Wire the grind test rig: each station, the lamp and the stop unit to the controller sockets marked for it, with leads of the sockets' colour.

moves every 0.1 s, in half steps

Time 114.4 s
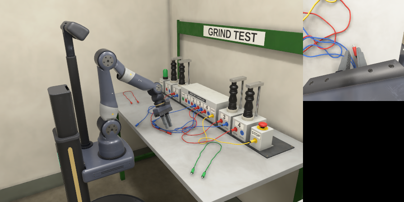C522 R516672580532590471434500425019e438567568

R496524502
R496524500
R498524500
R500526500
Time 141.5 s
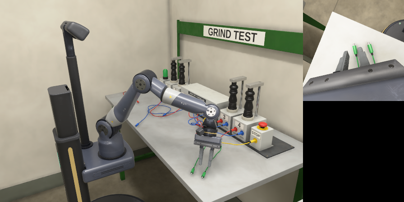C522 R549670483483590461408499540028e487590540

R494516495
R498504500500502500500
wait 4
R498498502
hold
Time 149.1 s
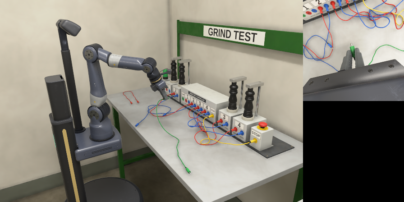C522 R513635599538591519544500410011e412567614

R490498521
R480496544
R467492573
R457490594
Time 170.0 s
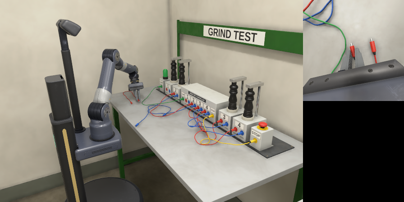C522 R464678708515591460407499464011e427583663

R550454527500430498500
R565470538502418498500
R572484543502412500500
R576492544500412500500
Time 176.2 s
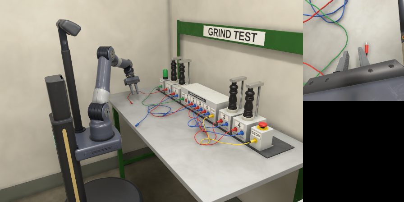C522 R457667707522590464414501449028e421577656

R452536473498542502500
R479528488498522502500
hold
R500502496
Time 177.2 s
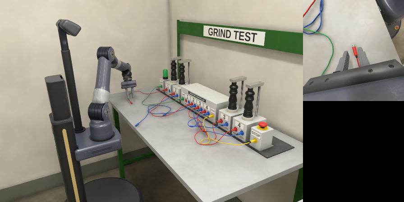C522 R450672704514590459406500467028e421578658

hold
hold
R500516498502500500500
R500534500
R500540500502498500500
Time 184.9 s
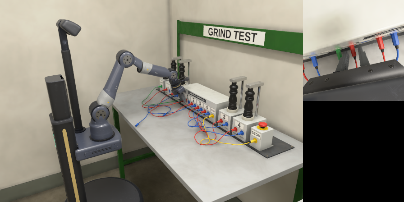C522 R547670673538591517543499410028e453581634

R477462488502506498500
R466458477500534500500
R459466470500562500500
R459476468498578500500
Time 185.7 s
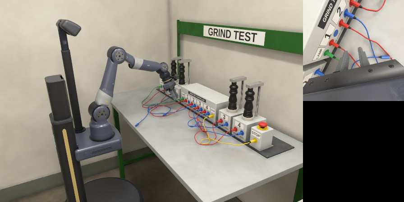C522 R533661663540590485466500406028e441575635

R463508466500586500500
R463508466500588500500
R463508466498586500500
R463508466498584500500
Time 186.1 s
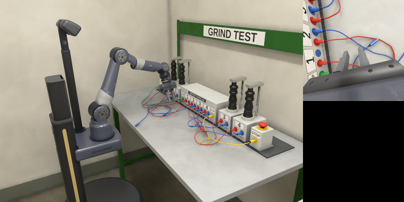C522 R524663655520590462412500452028e445578638

R463508466500586498500
R463510466500586500500
R463512466500584500500
R465518468500582500500
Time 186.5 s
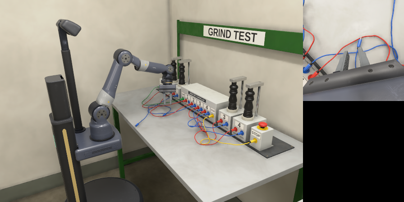C522 R517665649497590457400500506028e450580638

R470522473498574500500
R480526482498554500500
R487526489500534500500
R492514495500516500500
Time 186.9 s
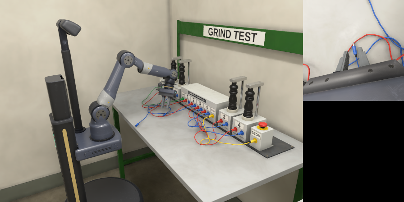C522 R512671644478590463414500552028e455582636

R498504498
hold
hold
R498518496502502498500
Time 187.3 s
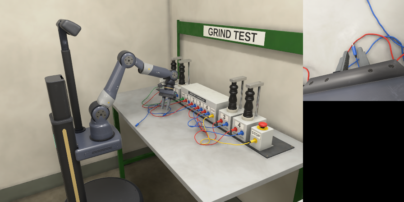C522 R511672644476590464417500555028e455583636

R499534494
R499538494
R500532498
R498524498
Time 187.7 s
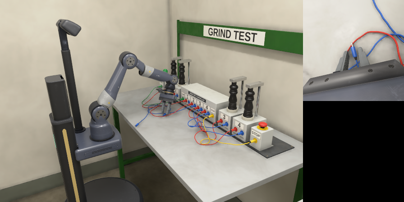C522 R511679643476591465417500556028e458584636

R498514498
hold
hold
R500498500502500500472
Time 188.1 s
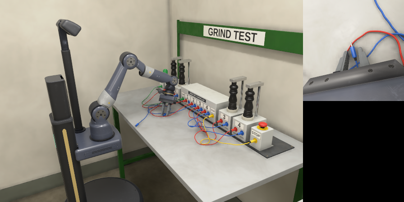C522 R511681643476591465417500556028e458585637

hold
hold
hold
hold
hold
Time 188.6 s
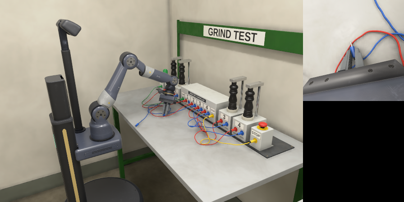C522 R511681643476591465417500556011e458585636

R498488498
R498474498
R498464500
R498464500
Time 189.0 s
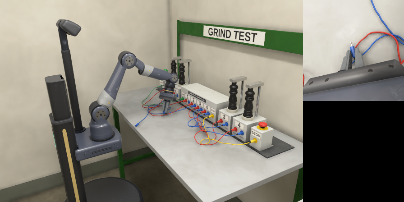C522 R511676643476591466417500556011e457583636

R498476500
R500490498
hold
hold
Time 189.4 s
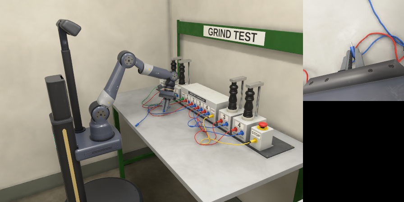C522 R511674643476591465417500556011e456583635

R500482500500490500500
R504464502500476500500
R509460507500452500500
R513466509500430500500
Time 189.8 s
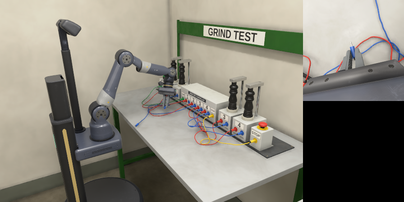C522 R513667644486591460405500532011e452581635

R519474514500416500500
R525478514500414498500
R529482517500412498500
R530486519500414500500
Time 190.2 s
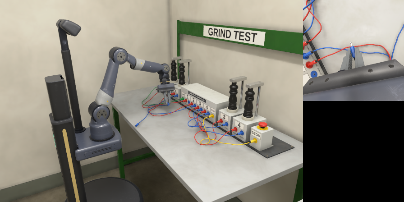C522 R518663647510591459403500476011e444576635

R530490521500416500500
R530490521500414500500
R530492519500414498500
R532496519500414498500
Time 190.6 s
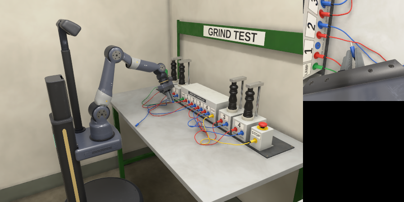C522 R525661653536590475443500418011e438573632

R532498519500412500500
R532502517500412500500
R533506515502416500500
R531510515502418500500
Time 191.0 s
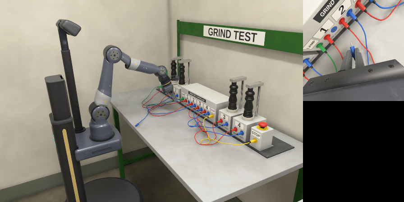C522 R533662657543590502503501400011e437572628

R536518518500422498500
R542526520500430498500
R542530520500456500500
R536528518500482500500
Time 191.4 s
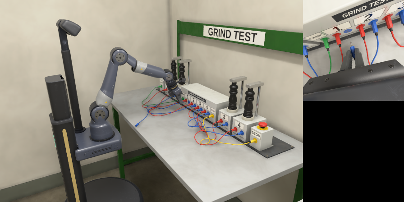C522 R542668661540590519542500409011e446576627

R521518510
hold
R498498500
hold
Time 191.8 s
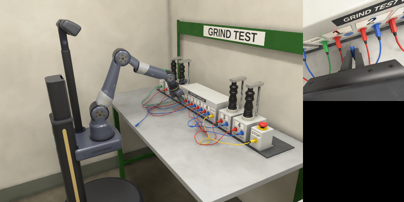C522 R543670662540590519543500410011e449577629

hold
R508498503
R519498508500498498500
R521500510
R517498510
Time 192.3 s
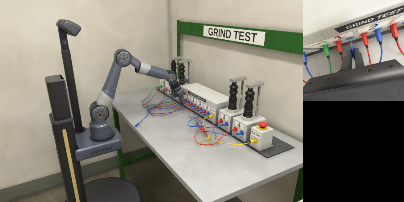C522 R547670663540590519544500410011e451579629

R515498508
R516498506
R515498508
R517496510
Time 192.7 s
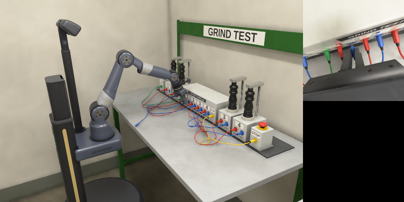C522 R550670665540590519543500410011e454581631

R519496510
R519496510
R519498510
R513498507502500496500
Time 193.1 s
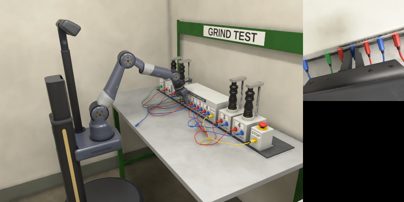C522 R551670665539590519543500410011e456582631

R506496505
R498496502
R496496500
hold
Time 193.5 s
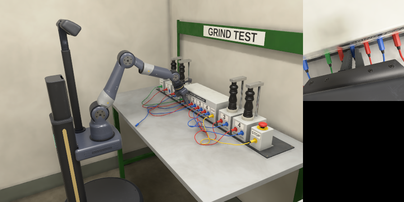C522 R551670665540590519543500410011e455581631

hold
R498496502500498500517
hold
hold
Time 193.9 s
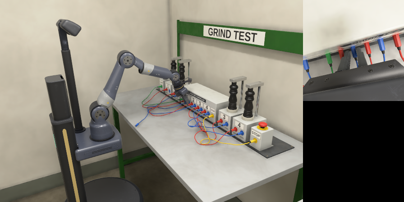C522 R551670666540590519544500410025e455581631

hold
R492490495
R483474490502502500500
R466458479500514500500
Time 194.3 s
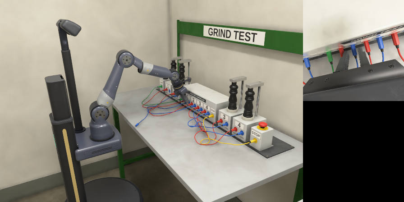C522 R550667665540590519543500410028e453580630

R443452464500536500500
R422460452500558500500
R409480441498572500500
R404498436498580500500
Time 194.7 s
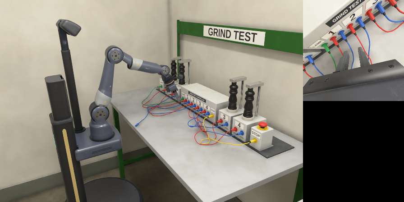C522 R534660655544590503506500400028e437572627

R406506437500582500500
R404510432500584502500
R402510432500586502500
R402510434498586502500
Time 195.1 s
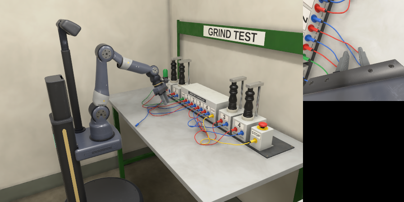C522 R514662642538590478447501415028e424569623

R404508434498584502500
R404508434500582502500
R404508434500582502500
R402510434500584502500
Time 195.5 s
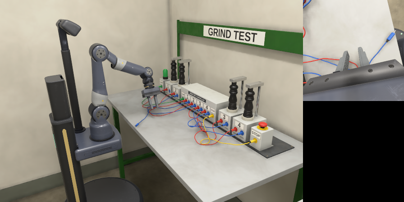C522 R493663628517590460408501461028e417567620

R404510436500584502500
R404512436500582502500
R409516441500578502500
R424524450500566500500
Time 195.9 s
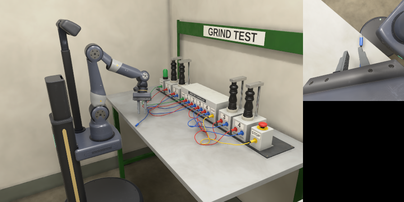C522 R475666616495590458401501513028e411567617

R455530469500544500500
R479528486500522502500
R494516495500508502500
R498504498
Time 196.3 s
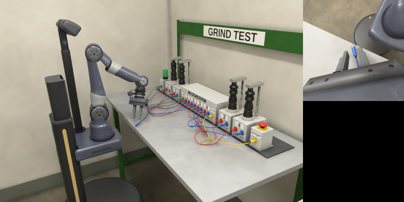C522 R466672611483590461409500541028e412567617

hold
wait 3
R502500500
R502502500
hold
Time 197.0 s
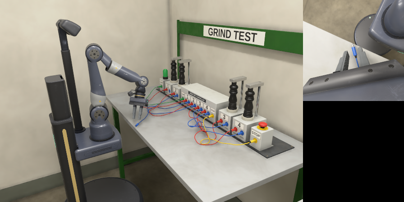C522 R466672610483590461409500541028e412567617

R500500500
hold
R500502500
R502518498
R504536498
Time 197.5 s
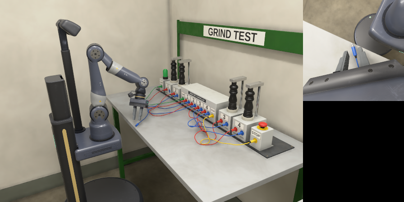C522 R467675610483590461409500541028e414567617

R502540498
R502536500
R500526500
R500514500
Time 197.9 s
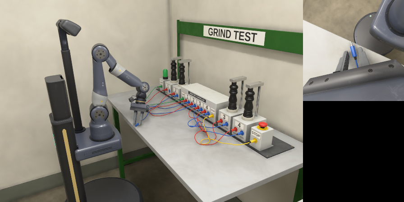C522 R467682611482590461409500541028e421568619

hold
hold
R500500498500500498472
hold
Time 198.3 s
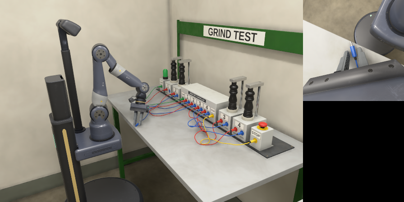C522 R467682610483591461409501541020e421568619

hold
R500500500
hold
hold
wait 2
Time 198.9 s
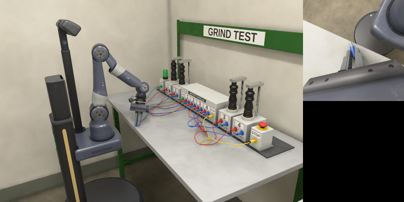C522 R467682610483591461409501541011e421568619

R500478502500496500500
R501452506500486500500
R508426523502468500500
R514414546500450502500
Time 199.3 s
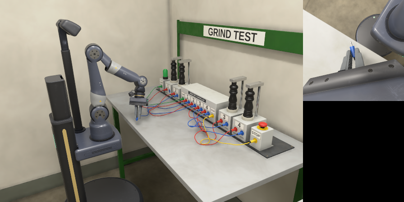C522 R468670614490591459403501524011e412567617

R521424574500440502500
R527446595500438502500
R532456610500434500500
R531462614502432500500
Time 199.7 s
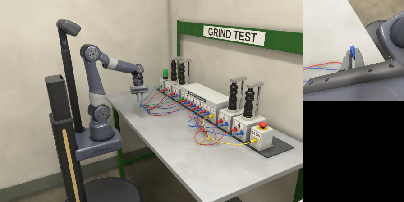C522 R474658635510590458403500477011e407567615

R533470614502434502500
R535478616500432502500
R537486620500432500500
R536492622502432500500
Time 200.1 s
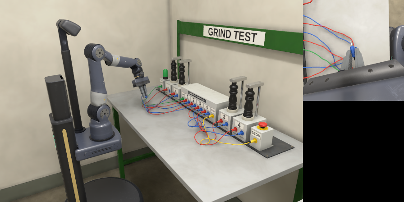C522 R481653661528590468426499433011e412567620

R539498620502432500500
R539502620502432500500
R538506622502430500500
R538508622502430500500
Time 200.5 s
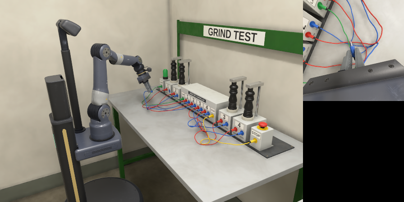C522 R488653684539591483463499407011e419569630

R539512618502432500500
R543516617502432500500
R551526612502430500500
R558536602502432500500
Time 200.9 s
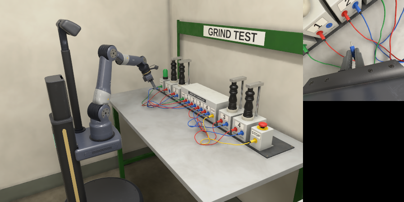C522 R499657712541591507520499402011e427573642

R566552583502444500500
R569560559502462500500
R559554538502478500500
R540540520
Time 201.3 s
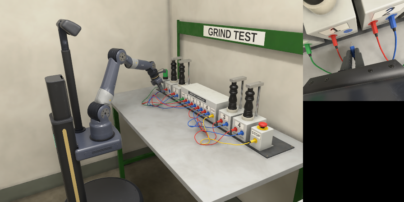C522 R512668724538591518543499410011e439581653

R519520508
hold
hold
R500498496
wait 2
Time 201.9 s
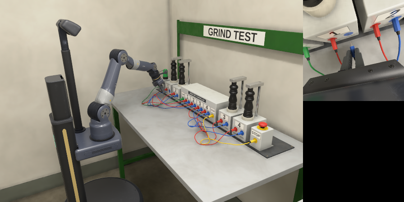C522 R513670724538591518543500410011e441583655

hold
R498498496
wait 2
R500498498
hold
R506498501
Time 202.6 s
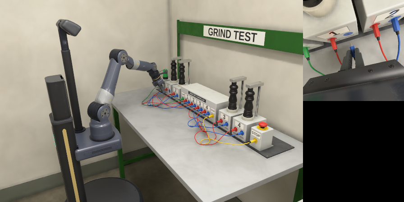C522 R513670724538591518543500410011e441583655

R517498508502498498500
R523498510
R521498510
R517498508
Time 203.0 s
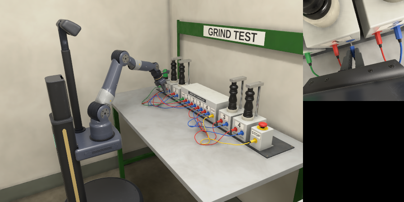C522 R518670727539590519544500410011e443585657

R516500506
R516498506
R517498508
R521498508
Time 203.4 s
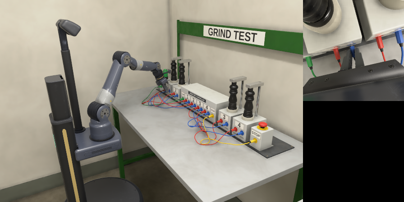C522 R520670728538591518543500410011e446587658

R523498510
R525500510
hold
R514498505
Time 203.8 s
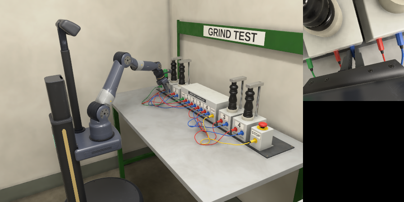C522 R521670728537591517543500410011e447588659

R506498501
R502498500
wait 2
R500498498500500500500
hold
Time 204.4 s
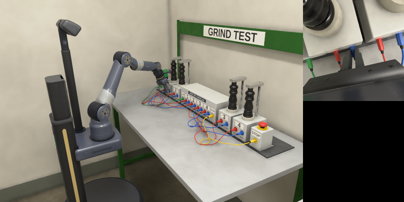C522 R521670728538591518544500410011e446587659

hold
hold
R500498498500500500517
hold
hold
